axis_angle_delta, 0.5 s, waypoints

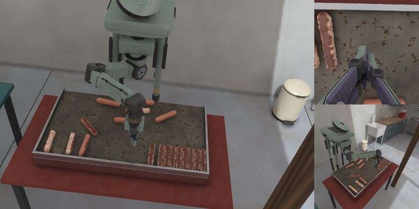R 771 64 99, 0 0 -100, 1 -100 0, 0. Base. Camera 1789 153 1284, -74 0 -68, -8 99 9

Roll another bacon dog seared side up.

position: 0.0 -20.7 0.2; rotation: -0.07 0.16 0.98 1.7; gripper: 0.0
base: 0.0 0.0 0.0
